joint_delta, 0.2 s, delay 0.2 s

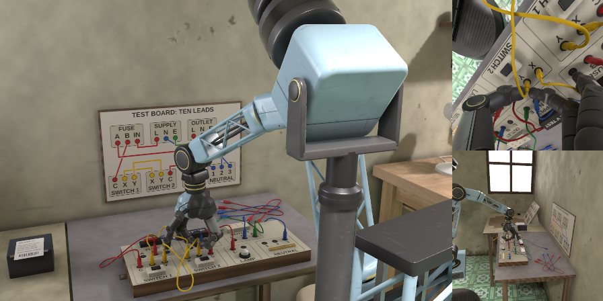R joints 1 8 13 113 -5 60 -15, 580 87 890, 0 -4 -100, 88 48 -2, 4, tips 0 -16 159, 30 95 176, 0 12 161, -30 95 176. Torso joints 239. Camera -469 645 1519, 82 -51 -27, -53 -85 0

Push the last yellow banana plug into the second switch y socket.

R500504500504498494501496t500515491i500500500m500476484r500501500
